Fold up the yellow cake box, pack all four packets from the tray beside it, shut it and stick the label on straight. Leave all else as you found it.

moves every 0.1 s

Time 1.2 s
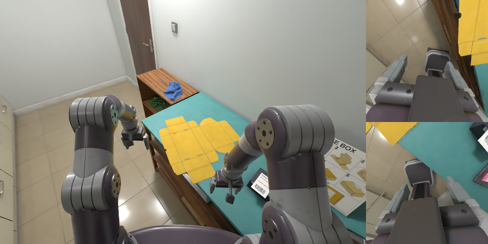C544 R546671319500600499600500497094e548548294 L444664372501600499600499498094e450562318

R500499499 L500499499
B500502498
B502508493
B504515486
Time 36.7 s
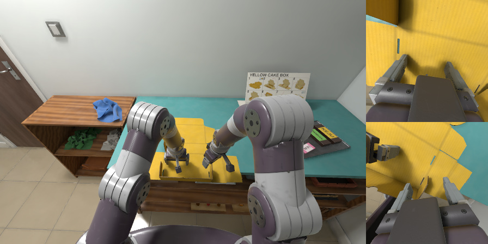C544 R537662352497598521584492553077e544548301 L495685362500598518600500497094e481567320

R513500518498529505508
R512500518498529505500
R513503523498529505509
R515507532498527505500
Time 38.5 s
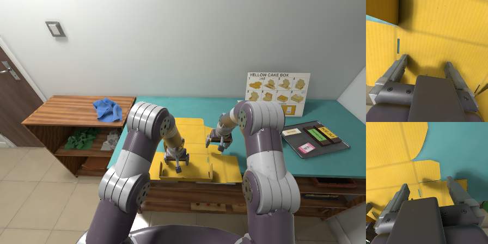C544 R547672380495598517600505497094e551565321 L495685362500598518600500497094e481567320

R499530514501501500500
R499531513
R498523508
R497515503
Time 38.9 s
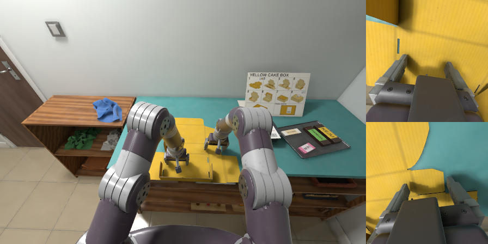C544 R547684384495598517600505496094e550575327 L495685362500598518600500497094e481567320

R496508501
R495504500
R493502500500500500500
R494502500
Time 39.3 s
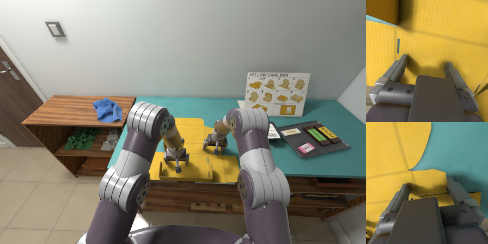C544 R545685385497598518600504496094e548577328 L494685362500598518600500497094e481567320

R494500500
R494494500
R494486500
R492481500
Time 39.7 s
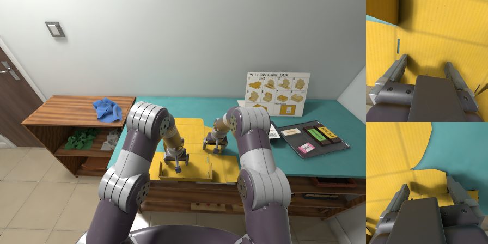C544 R545681384497598518600504496094e548575327 L494685362500598518600500497094e480567320

R490481500
R488481500
R487484500
R490491500
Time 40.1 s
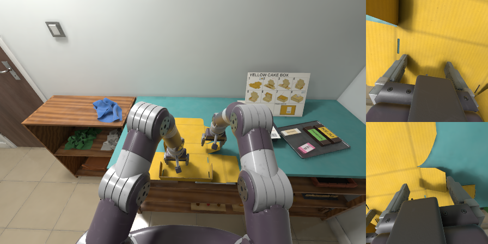C544 R542674385497598518600503496094e547570324 L494685362500598518600500497094e481567320

R495499500500500503500
R506507499500500507500
R514514499500500511500
R514519499500500513500
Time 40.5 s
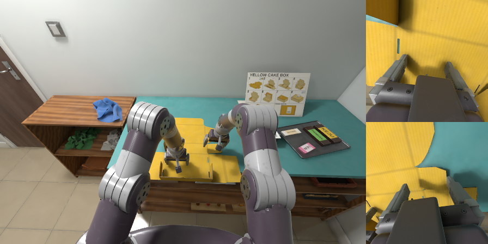C544 R545677384487598518599514497094e551571325 L495685362500598518600500497094e481567320

R509518500501500514500
R503510500501500513500
R498501500501500510500
R493491501501500506500
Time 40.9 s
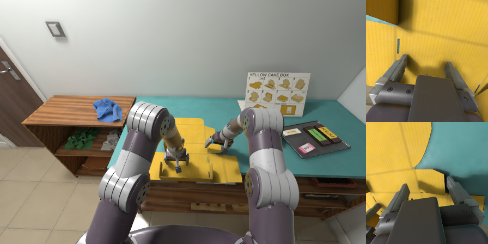C544 R546681384471594519595530497094e558576327 L494685362500598518600500497094e481567320

R490486502500500502491
R489483502
R487482501500500500477
R484482501
